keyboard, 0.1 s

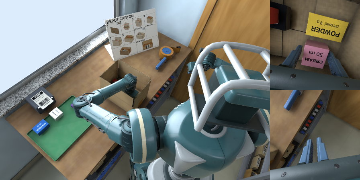R 415 818 719, -4 92 39, 99 -2 14, 12. L 41 997 605, 0 100 0, 82 0 -57, 64. Base. Camera 1038, 7 82 57, 100 -9 0

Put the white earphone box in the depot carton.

L> r22
